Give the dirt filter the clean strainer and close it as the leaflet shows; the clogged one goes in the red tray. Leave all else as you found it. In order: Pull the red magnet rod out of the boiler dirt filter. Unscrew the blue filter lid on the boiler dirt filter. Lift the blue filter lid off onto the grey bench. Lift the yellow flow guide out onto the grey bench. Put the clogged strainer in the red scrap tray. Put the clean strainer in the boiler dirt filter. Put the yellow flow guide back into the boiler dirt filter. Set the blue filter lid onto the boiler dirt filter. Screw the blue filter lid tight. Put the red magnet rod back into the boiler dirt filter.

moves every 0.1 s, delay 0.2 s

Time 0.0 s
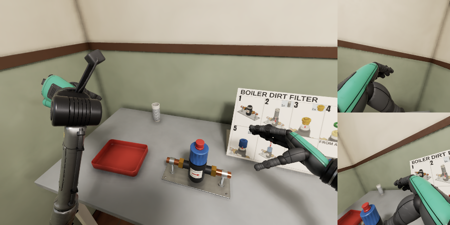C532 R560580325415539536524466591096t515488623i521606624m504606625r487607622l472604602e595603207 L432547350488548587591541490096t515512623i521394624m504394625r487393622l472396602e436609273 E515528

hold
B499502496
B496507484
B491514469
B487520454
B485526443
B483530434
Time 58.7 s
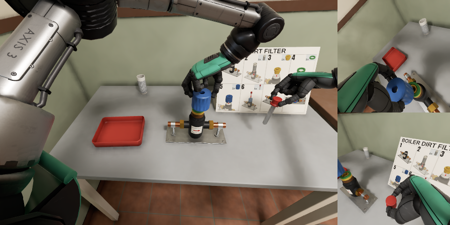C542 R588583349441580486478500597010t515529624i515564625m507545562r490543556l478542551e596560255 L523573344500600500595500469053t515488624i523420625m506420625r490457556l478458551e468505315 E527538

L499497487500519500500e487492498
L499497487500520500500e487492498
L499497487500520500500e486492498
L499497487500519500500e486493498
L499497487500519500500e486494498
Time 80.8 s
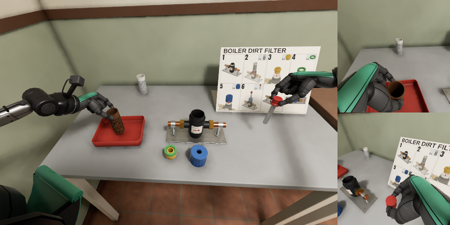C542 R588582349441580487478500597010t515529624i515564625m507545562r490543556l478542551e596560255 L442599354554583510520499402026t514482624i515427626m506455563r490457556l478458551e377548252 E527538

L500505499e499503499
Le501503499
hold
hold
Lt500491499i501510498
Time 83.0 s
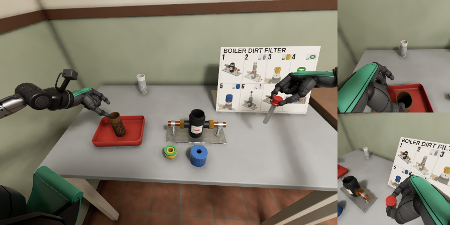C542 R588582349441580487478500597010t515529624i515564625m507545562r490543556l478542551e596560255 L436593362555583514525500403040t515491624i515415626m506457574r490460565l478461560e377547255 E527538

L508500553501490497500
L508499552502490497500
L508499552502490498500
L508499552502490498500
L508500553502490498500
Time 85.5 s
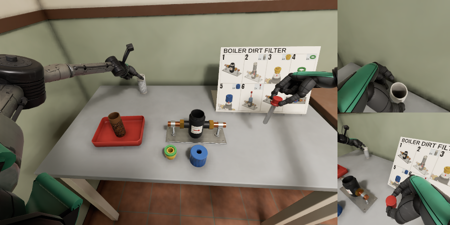C542 R588582349441580486478500597010t515529624i515564625m507545562r490543556l478542551e596560255 L456604435552574541562500422040t515491624i515415626m506457574r490460566l479461559e418542319 E527538

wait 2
Lt500496500i500503500
hold
Lt500496500i500504500
Lt500496500i500504500
Li500504500
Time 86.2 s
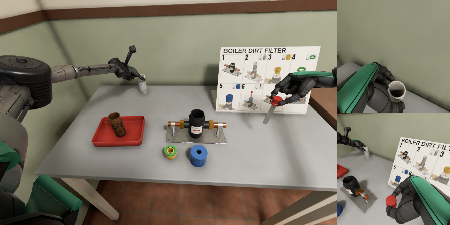C542 R588582349441580487478500597010t515529624i515564625m507545562r490543556l478542551e596560255 L457605435552575542562500422035t515487624i515418626m506457574r490460566l479461559e419543319 E527538

Lt500497500i500505500
Lt500497500i500505500
Lt500496500i500506500
Lt500496500i500506500
Lt500499500i500503500
Lt501495499i501506499m500500499r500500499l500500499
Lt501490499i501510498m500500497r500500497l500500497
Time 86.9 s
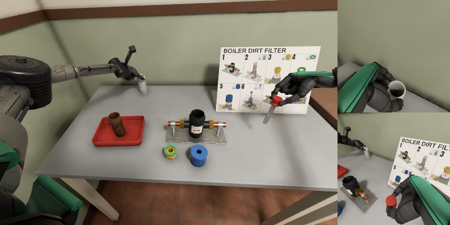C542 R588582349441580487478500597010t515529624i515564625m507545562r490543556l478542551e596560255 L456605435552574542562500422027t515483625i515426626m506457574r490460566l479461559e419543319 E527538

Lt501487498i501512497l501500497
Lm500500497r500500497
L500494500t501486498i502512498m500500497r500500497l501499498
L500484500i502512498m500500497l500500498
L504474495500501500500m500500497r500500497l500500498
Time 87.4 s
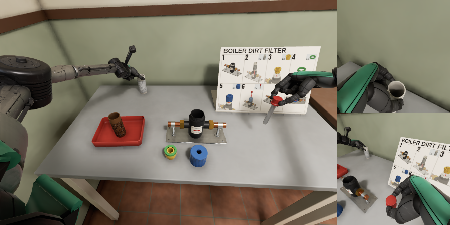C542 R588582349441580486478500597010t515529624i515564625m507545562r490543556l478542551e596560255 L457604435552575542562500422026t515483624i515427625m506457570r490460562l479461556e419543319 E527538

L510468487500503499500m500500497r500499497l500500498
L518470476500505500500e479484488
L526478466500507500500m500500497r500499498l500499498
L532484460500509500500
L534486458500509500500m500499498r500499498l500499498
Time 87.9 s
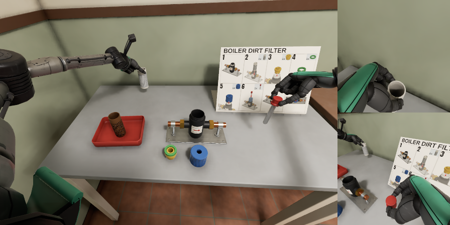C542 R588582349441580486478500597010t515529624i515564625m507545562r490543556l478542551e596560255 L464590426555574539558500418025t515482625i515427625m506457566r490459558l479460553e410536314 E527538

L534485458499509500500
L534485458499509499500
L534486458499510500500m500499499r499499499l500499499
L534486458499510500500e491495493
L534486458500509500500
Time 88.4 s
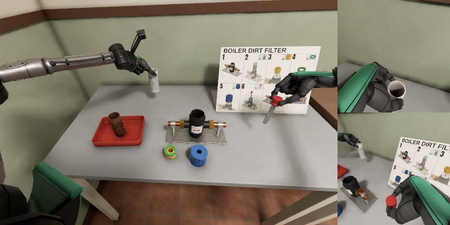C542 R588582349441580486478500597010t515529624i515564625m507545562r490543556l478542551e596560255 L481582404560574530544500410026t515482625i515427625m506455564r490458556l478459551e402536308 E527538

L534485458500509500500
L534486458499510500500
L534485459499510500500
L534485459499509500500
L534485458499509500500e505493503
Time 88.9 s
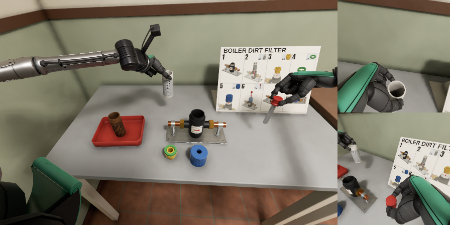C542 R588582349441580486478500597010t515529624i515564625m507545562r490543556l478542551e596560255 L499575381564575519529500404026t515482625i515427625m506455563r490458556l478458551e400534306 E527538

L533486458500509500500e507492504
L534485459500509500500e508490506
L532487461499509500500e511491508
L530486464500508500500e512490508
L523493472500506500500
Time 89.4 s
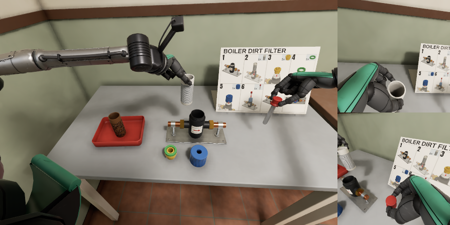C542 R588582349441580486478500597010t515529624i515564625m507545562r490543556l478542551e596560255 L516567359566575509513500401026t515482625i515427625m506455563r490458556l478458551e405530310 E527538

L513505483500504500500
L505510493
L500510498
L499508500
L500506500
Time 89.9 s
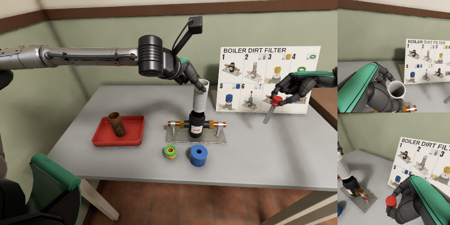C542 R588582349441580487478500597010t515529624i515564625m507545562r490543556l478542551e596560255 L523569350566575505507500400026t515482625i515427625m506455563r490458556l478458551e408529312 E527538

L500504500
hold
hold
hold
L499502499
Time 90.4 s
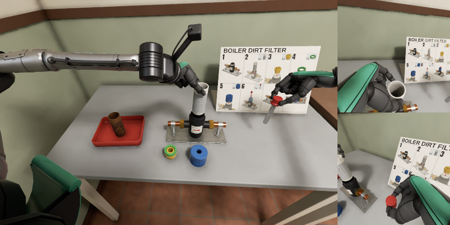C542 R588582349441580487478500597010t515529624i515564625m507545562r490543556l478542551e596560255 L523571351566575505507500400026t515482625i515427625m506455563r490458556l478458551e408530312 E527538

L498504498
L499504499
L499503500
L500503500
L500502499
L500502499
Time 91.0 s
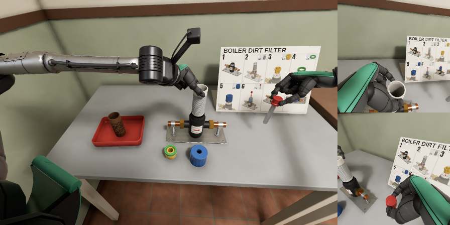C542 R588582349441580487478500597010t515529624i515564625m507545562r490543556l478542551e596560255 L522573350566575505507500400026t515482625i515427625m506455563r490458556l478458551e407531312 E527538

L500502499
L499503500
L499503500
L500503500
L500502500
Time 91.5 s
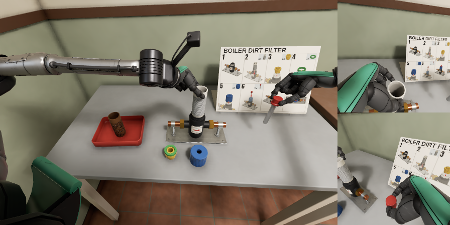C542 R588582349441580487478500597010t515529624i515564625m507545562r490543556l478542551e596560255 L522574350566575505507500400026t515482625i515427625m506455563r490458556l478458551e407531312 E527538

hold
hold
hold
L500508499
L500516499
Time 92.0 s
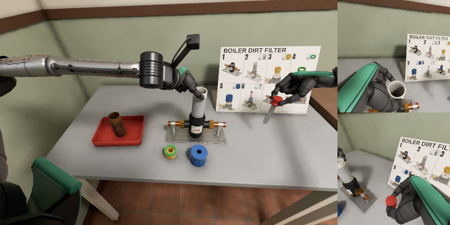C542 R588582349441580487478500597010t515529624i515564625m507545562r490543556l478542551e596560255 L523575350566575505507500400026t515482625i515427625m506455563r490458556l478458551e408531312 E527538

L500522500
L499525500e502506502
L499530500e504506503
L500532500
L500528500
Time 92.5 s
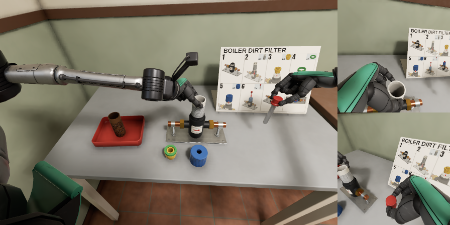C542 R588582349441580487478500597010t515529624i515564625m507545562r490543556l478542551e596560255 L522587350567575505507500400026t515482625i515427625m506455563r490458556l478458551e409535313 E527538

L499520500
L499513500
L499509500
hold
hold
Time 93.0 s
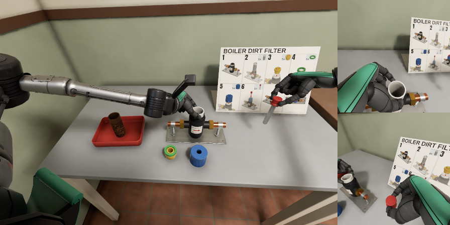C542 R588582349441580487478500597010t515529624i515564625m507545562r490543556l478542551e596560255 L523597350567574505507500400026t516483625i516427625m506455563r490458556l478458551e410539315 E527538

hold
L500502500t499490498i500509498r500499500
Lt500497500i500503500r500499500
Lt500501500i500499500r500501500
Lt500501500i500498500r500501500
Lt499501500i500498500
L500501499t499502500i500497500
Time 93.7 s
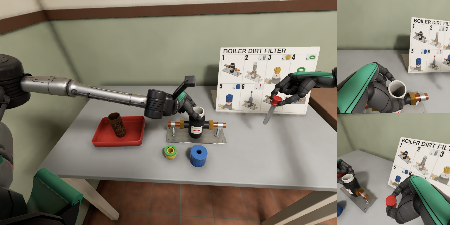C542 R588582349441580487478500597010t515529624i515564625m507545562r490543556l478542551e596560255 L523598351567574505507500400029t517485625i516426626m506455563r490458556l478458551e410539315 E527538

Lt499505500i500493500m500501502r500500501l500501501
Lt498509500i500490500m500501505r500501504l501503503
Li500493500m500502507l500501504
Lt499502500m500501507r500501507l501501503
L499498500m500500506l501500505
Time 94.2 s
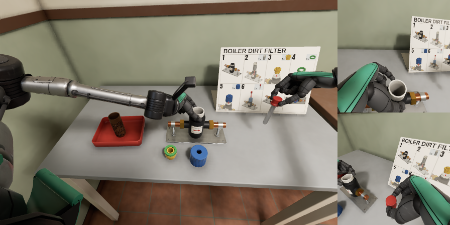C542 R588582349441580487478500597010t515529624i515564625m507545562r490543556l478542551e596560255 L523598350567574505507500400041t515492625i516416626m506456567r490459559l478460553e411539315 E527538

L493491499r500500504
L486484498t500499500r500500502l500501504
L476479494499502501500m500500501r500500502l500500502
L469479489499506503500m500500501
L467494481500511504500
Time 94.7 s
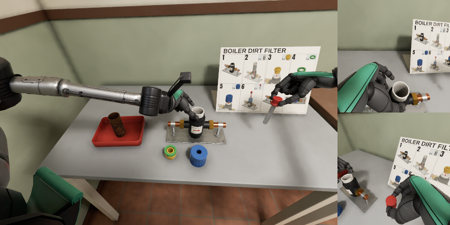C542 R588582349441580486478500597010t515529624i515564625m507545562r490543556l478542551e596560255 L517592349566575504506499400040t515491625i516416626m506456573r490460565l478461559e404538310 E527538

L468512475501516506500
L470527473501517507500
L471533473501517507500
L472534474501516506500
L474532476501514506500e485508471
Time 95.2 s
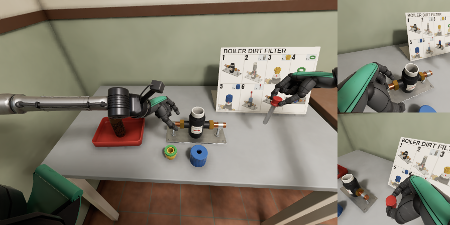C542 R588582349441580487478500597010t515529624i515564625m507545562r490543556l478542551e596560255 L500599337557582489480500402040t515491625i516416626m506456574r490460566l479461559e388542292 E527538

L480525481501511505500e490507479
L487517488501508503500
L493509494
L498503498
hold
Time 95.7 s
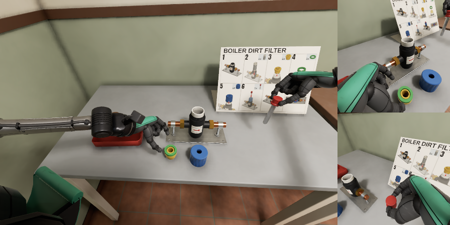C542 R588582349441580487478500597010t515529624i515564625m507545562r490543556l478542551e596560255 L490611328548586481464500407040t515491625i516416626m506456574r490460566l479461559e383545282 E527538

hold
L504507498500501501500
L508514497
L510519496
L511520496
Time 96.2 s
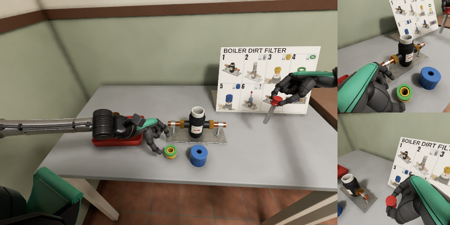C542 R588582349441580487478500597010t515529624i515564625m507545562r490543556l478542551e596560255 L492614327547586480463499407040t515491625i516416626m506456574r490460566l479461559e384544285 E527538

L510518496
L508514496
L505508497
hold
hold
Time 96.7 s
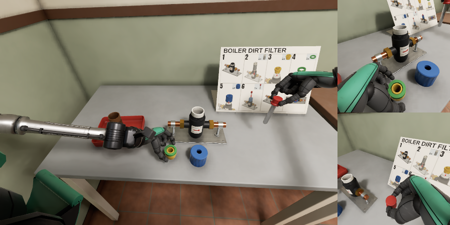C542 R588582349441580487478500597010t515529624i515564625m507545562r490543556l478542551e596560255 L497622325548586480463499407040t515491625i516416626m506456574r490460566l479461559e390544294 E527538

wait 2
Lt500499500i500502500
Lt500497500i500505500
hold
Lt500497500i500505500
Lt500497500i500505500
Lt500497500i500505500
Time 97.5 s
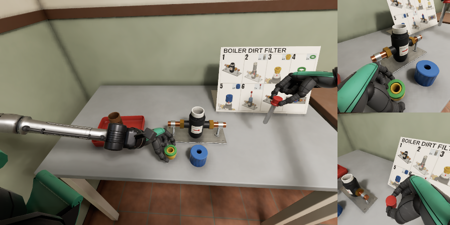C542 R588582349441580487478500597010t515529624i515564625m507545562r490543556l478542551e596560255 L497622325548586480463500407036t515489625i516420626m506456574r490460566l479461559e390544294 E527538

Lt500497500i500505500
Lt500496500i500505500
Lt500495500i500505500
Lt500495500i500505500
Lt500497499i500504499
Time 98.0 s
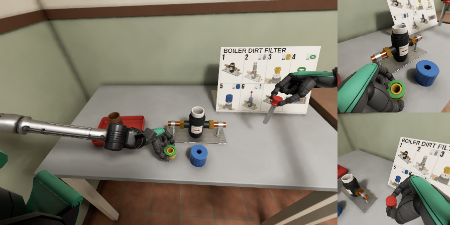C542 R588582349441580487478500597010t515529624i515564625m507545562r490543556l478542551e596560255 L497622325548586480463500407028t515485625i516427626m506456574r490460566l479461559e390544294 E527538

Lt500493499i500508498m500500498r500500498l500500498
Lt501488498i501512497m500500497r500500497l501500497
Lm500500497
L500498500t501487498i501512498m500500497r500500497l501499497
L500490500m500500497r500500497
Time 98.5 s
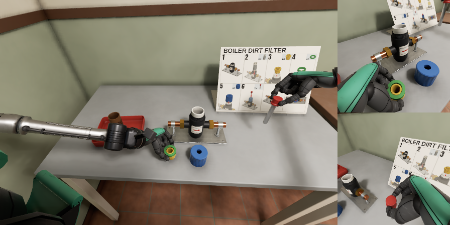C542 R588582349441580487478500597010t515529624i515564625m507545562r490543556l478542551e596560255 L497622325548586480463500407026t515484624i515429625m506456571r490460563l479461557e390544294 E527538

L500480500m500500497l500500498
L503469502500499500500m500500497r500500497l500500498
L506461506500497500500
L513456511500494500500m500500497r500499497l500499498
L519456516500492500500
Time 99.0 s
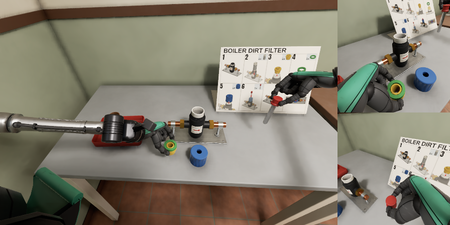C542 R588582349441580487478500597010t515529624i515564625m507545562r490543556l478542551e596560255 L498610327548586482465500406026t515483624i515429626m507456567r490460559l479460553e387543290 E527538

L522456519500490500500t500488498m500500497r500499498l500499498
L523457520500489500500
L526461523500488500500e526488530
L529467526500486500500m500499499r500499499e532487534
L532477527500485500500e539485535
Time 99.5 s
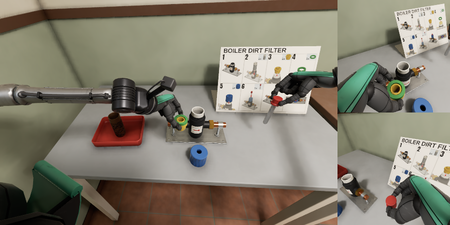C542 R588582349441580487478500597010t515529624i515564625m507545562r490543556l478542551e596560255 L509588337550586491483500401025t514483624i514429626m507456564r490459557l478459551e396538302 E527538

L532485528500485500500
L525495522500488500500
L515503513501492500500
L505507506
L500508501
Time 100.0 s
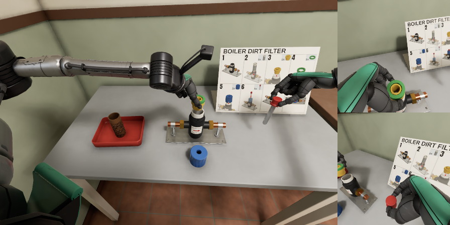C542 R588583349441580486478500597010t515529624i515564625m507545562r490543556l478542551e596560255 L523583350551586502505499400026t514483624i514429626m507455563r490458556l478459551e414533316 E527538

L499507500
L500506499
L500504500
hold
hold
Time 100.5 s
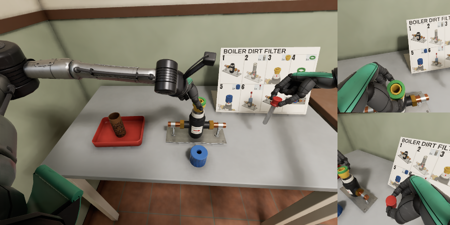C542 R588583349441580487478500597010t515529624i515564625m507545562r490543556l478542551e596560255 L523586350551586503506500400026t514483624i514429626m507455563r490458556l478459551e415535317 E527538

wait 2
L500502500
L500504501
L500505501
L500505500
L500504500
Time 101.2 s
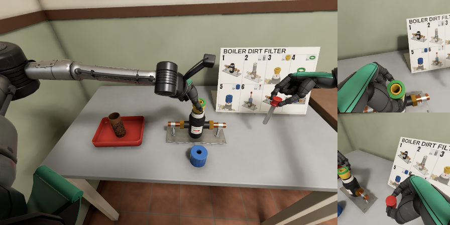C542 R588583349441580487478500597010t515529624i515564625m507545562r490543556l478542551e596560255 L523588351551586503506500400026t514483624i514429626m507455563r490458556l478459551e415535317 E527538

L499503500
L499502499
L500503499
hold
hold
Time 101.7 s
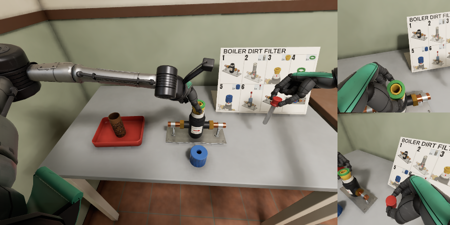C542 R588583349441580487478500597010t515529624i515564625m507545562r490543556l478542551e596560255 L523590351551586503506500400026t514483624i514429626m507455563r490458556l478459551e415536317 E527538

hold
L499503500
L499507500
L499509499e503500501
L500509499501500500500
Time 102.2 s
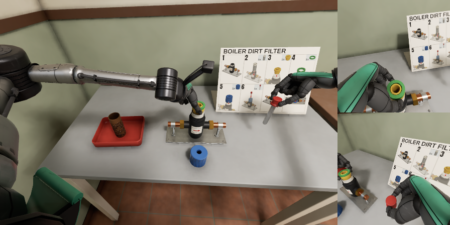C542 R588583349441580487478500597010t515529624i515564625m507545562r490543556l478542551e596560255 L523592351551586503506500400026t514483624i514429626m507455563r490458556l478459551e415537317 E527538

hold
hold
hold
hold
Lt500494500i501507499
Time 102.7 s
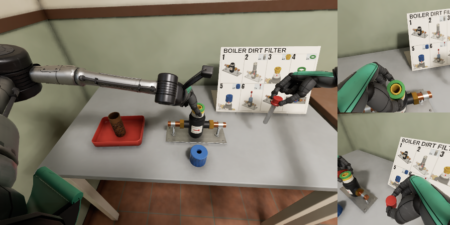C542 R588582349441580487478500597010t515529624i515564625m507545562r490543556l478542551e596560255 L523593351551586504506501400028t514485624i515428626m507455563r490458556l478459551e416536318 E527538

L500501500t499500500i500501500
Lt500501500i500499500
Lt500501500i500498500
Lt500502500i500498500
Lt500503500i500497500
Lt500508500i500489500m500501504r500500503l500500502
Lm500502507r500501504l500501503
Lt501503500m500502508r500503505l501502506
Lm500500506r500501506
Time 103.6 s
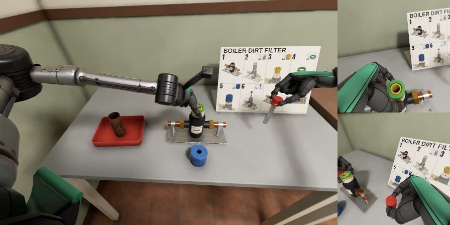C542 R588582349441580487478500597010t515529624i515564625m507545562r490543556l478542551e596560255 L523594351551586503506500400037t514490624i514420626m507456565r490458558l478459552e416536318 E527538

L498496499m500499504l500500503
L493489499t500499500m500499503r500499503l500500502
L489480495500500501500r500500502l500500502
L486474489500500503500
L489476477499501506500
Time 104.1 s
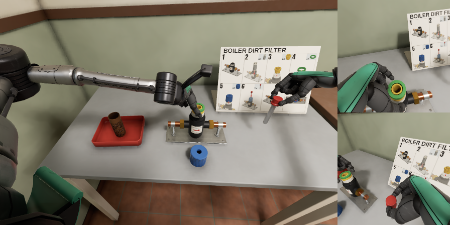C542 R588582349441580486478500597010t515529624i515564625m507545562r490543556l478542551e596560255 L521591350551586503506500400040t515491624i515416626m507456574r490459565l478460558e413535316 E527538

L497486463499502511500
L504498454499503514500e522485511
L508507454499503516500
L508517460499503518500
L509527469499503518500
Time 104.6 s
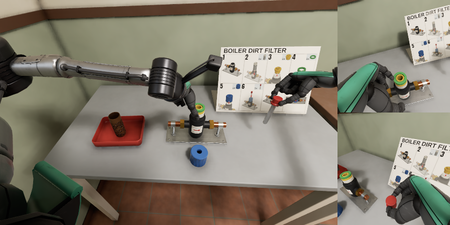C542 R588582349441580486478500597010t515529624i515564625m507545562r490543556l478542551e596560255 L518584334536593502503501400040t515491624i515416626m507456574r490460566l479461559e419529318 E527538

L508536478499503517500
L508540486499503516500e545505511
L507535492500502513500e536506508
L505525495500501509500e527506504
L502515497500501505500
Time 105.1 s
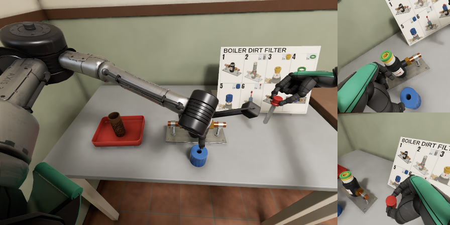C542 R588582349441580487478500597010t515529624i515564625m507545562r490543556l478542551e596560255 L521601321506600500498500400040t515491624i515416626m507456574r490460566l479461559e441530325 E527538

L500506499
hold
hold
hold
Li501499500m500500501
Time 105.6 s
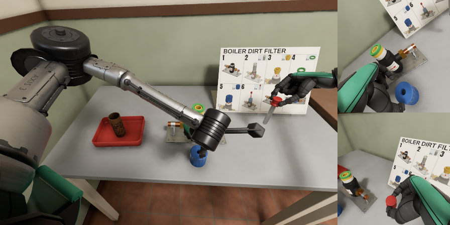C542 R588583349441580487478500597010t515529624i515564625m507545562r490543556l478542551e596560255 L522607320500600500497500400040t515491624i515416626m507456574r490460566l479461559e445532326 E527538

Lt500505501i502493501m499499512
Lt500513501i505487501m498491532
Lt500518499i506485499m499462547
Lt500516498i507486498m500441538
Lm502454519
Lm502471502
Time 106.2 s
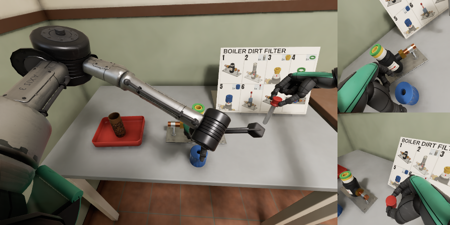C542 R588583349441580487478500597010t515529624i515564625m507545562r490543556l478542551e596560255 L522607320500600500497500400072t515506625i520401626m504436617r490460566l479461559e445532326 E527538

Lm501489499
Lm500493499
hold
L500502500t500491501i500508501m500504500
L500509500t500490501i500513501m500511500
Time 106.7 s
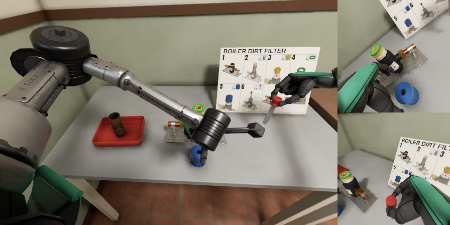C542 R588583349441580487478500597010t515529624i515564625m507545562r490543556l478542551e596560255 L522607320500600500497500400096t515512623i524394624m506394625r490460566l479461559e445532326 E527538

L500517501t500491501i500508501m500512500
L500521501t500493500i500505500m500510500
L500522501i500503500
L500519500t500495501m500501500
L500514500t500499500m500501500e504503501
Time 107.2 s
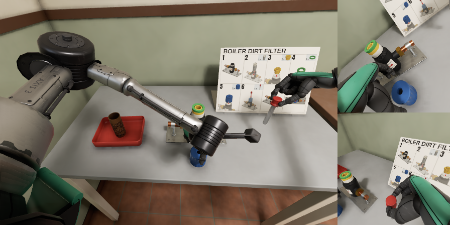C542 R588583349441580487478500597010t515529624i515564625m507545562r490543556l478542551e596560255 L522614321500600499497499400078t515500624i524406625m506407625r490460566l479461559e447537326 E527538

L500508500e505500500
Le502500500
hold
hold
hold
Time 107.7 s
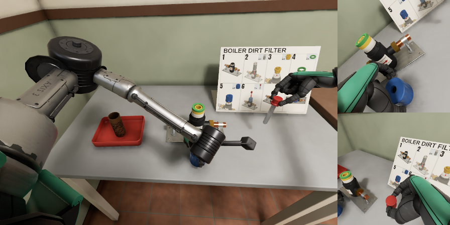C542 R588582349441580487478500597010t515529624i515564625m507545562r490543556l478542551e596560255 L522619321500600500497500400075t515498624i524408625m506409625r490460566l479461559e448537326 E527538

Lt500498500i500501500m500501500
Lt500494500i500505500m500505500
Li500505500
Lt500494500i500505500m500505500
Lt500495500i500505500m500505500
Lt500495500i500505500m500505500
Lt500495500i500505500m500505500
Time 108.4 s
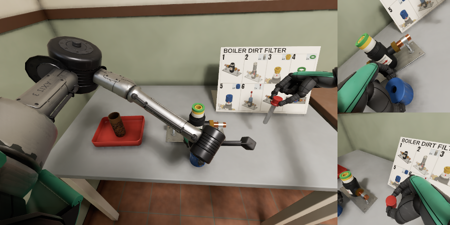C542 R588582349441580487478500597010t515529624i515564625m507545562r490543556l478542551e596560255 L522619321500600500497500400063t515492624i523414625m506414625r490460566l479461559e448537326 E527538

Lt500496500i500505500m500505500
Lt500499500i500501500m500501500
Lt500491500i500504500m500503499r500500499
Lt501482498i499507499m500507498r500500497l500500497
Lt502477497i499510499m500510498l501500497
Lr500500497
